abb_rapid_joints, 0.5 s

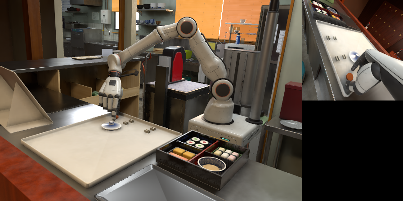R joints 60 29 95 18 79 -138, 442 -393 956, 0 1 -100, 81 58 1, 26, tips 22 34 176, 22 99 178, 9 62 105, -14 57 93, -30 55 85. Torso joints 531. Base. Camera 1295 524 1407, -75 -60 -28, -64 77 5
MoveAbsJ [59.8,28.8,95.1,18.4,79.3,-138.1], vmax, fine, tool0;
g_MoveTo 25.7;
Set_thumb [21.6,33.5,176.1];
Set_index [21.8,99.2,177.9];
Set_middle [9.3,61.8,105.0];
Set_ring [-14.1,57.5,93.3];
Set_little [-30.5,55.3,84.5];
Set_torso [531.4];
Set_base [0.0,0.0,0.0];

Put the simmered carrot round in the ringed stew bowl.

MoveAbsJ [59.8,28.9,95.2,18.4,79.0,-138.1], vmax, fine, tool0;
g_MoveTo 15.8;
Set_thumb [21.7,39.4,176.1];
Set_index [21.7,92.5,177.0];
Set_middle [9.4,61.7,96.6];
Set_ring [-14.0,57.5,85.3];
Set_little [-30.0,57.4,77.6];
